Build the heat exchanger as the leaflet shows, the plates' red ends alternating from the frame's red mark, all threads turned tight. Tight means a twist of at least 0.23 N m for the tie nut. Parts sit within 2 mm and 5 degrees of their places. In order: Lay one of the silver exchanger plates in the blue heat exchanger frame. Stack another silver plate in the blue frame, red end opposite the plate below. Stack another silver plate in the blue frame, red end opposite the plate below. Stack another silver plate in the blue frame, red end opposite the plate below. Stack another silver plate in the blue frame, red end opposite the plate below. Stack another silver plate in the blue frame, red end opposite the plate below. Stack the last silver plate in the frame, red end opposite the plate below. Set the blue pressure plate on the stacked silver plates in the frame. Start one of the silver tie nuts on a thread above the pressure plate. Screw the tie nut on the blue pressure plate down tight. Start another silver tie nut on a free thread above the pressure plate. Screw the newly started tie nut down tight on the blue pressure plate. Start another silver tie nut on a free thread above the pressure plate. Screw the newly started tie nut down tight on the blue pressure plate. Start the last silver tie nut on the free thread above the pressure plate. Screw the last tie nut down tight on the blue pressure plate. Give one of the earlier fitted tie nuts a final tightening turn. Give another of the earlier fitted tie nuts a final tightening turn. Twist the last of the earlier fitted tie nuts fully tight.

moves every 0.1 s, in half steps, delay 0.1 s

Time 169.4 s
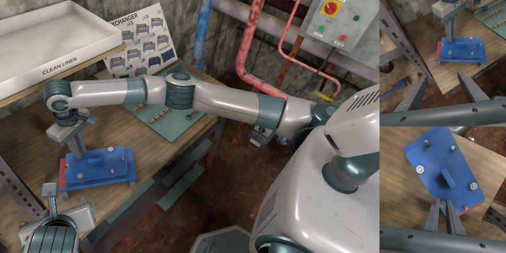C548 R427690380500600499439500421016e509631404 L440662321472577558590500544076e467634201

R504498502500646500500
R504498502500646500500
R504498502500646500500
R504498502500648500500e494504489
R504498502500644500500
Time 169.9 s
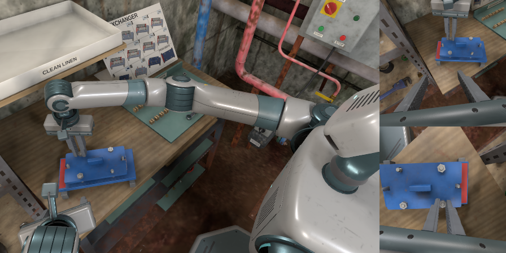C548 R427690380500600500403500525016e509633403 L440662321472577558590500544076e467634201

R504498502500632500500
R504498502500614500500
R504498502500576500500
R504498502500540500512
hold
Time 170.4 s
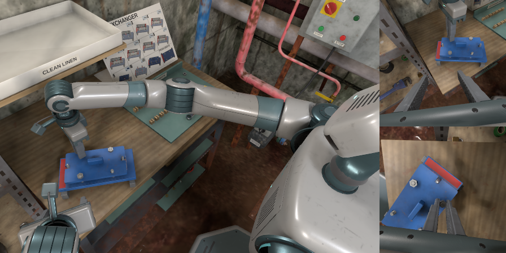C548 R427690380499600500435500576019e509634403 L440662321472577558590500544076e467634201

R504498502500498500500
R504498499500468500500
R503496498500434500500
R503496498500398500500
R504496499500374500500e496484495
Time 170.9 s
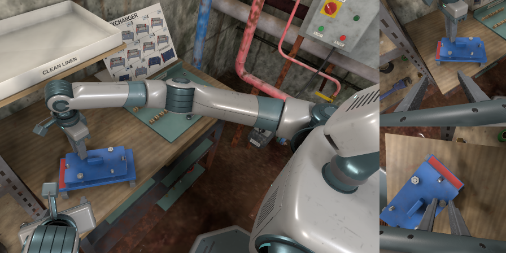C548 R427690380500600500416500555028e509634403 L440662321472577558590500544076e467634201

R504498502500362500500
R504498502500356500500
R503498500500354500500
R504498499499354498500
R504498499500354500500e494486492
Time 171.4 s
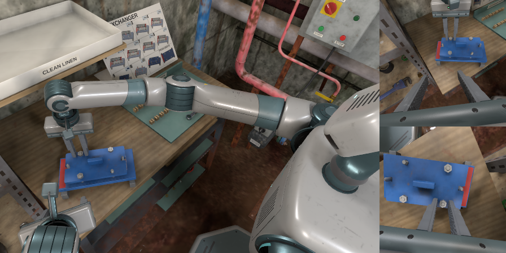C548 R427690380500600500410500457028e509632403 L440662321472577558590500544076e467634201

R504498502500354500500
R504496502498354501500
R504496502498352501500
R504498499500352500500
R503498500500354500500e496490488
